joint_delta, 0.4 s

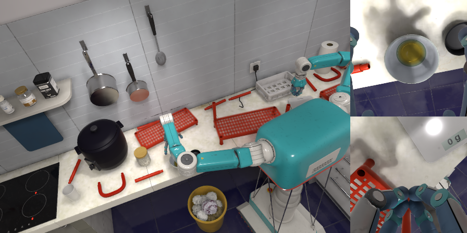R joints 85 85 -63 133 -70 90 83, 329 -286 209, 0 1 -100, -97 26 0, 4, tips 0 -9 124, 9 0 123, 0 9 124, -9 0 124. L joints 48 90 -38 88 -85 97 -55, 429 547 167, -2 0 -100, 40 -92 -1, 126, tips 0 73 123, 73 0 123, 0 -72 123, -72 0 123. Torso joints 416. Base. Camera -471 758 1297, 69 -20 -70, -43 -89 -17

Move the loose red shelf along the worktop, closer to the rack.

R501502501502502501500498m500499500 L499501501501501499500499t500500500i500500500m500500500r500500501 B510502446
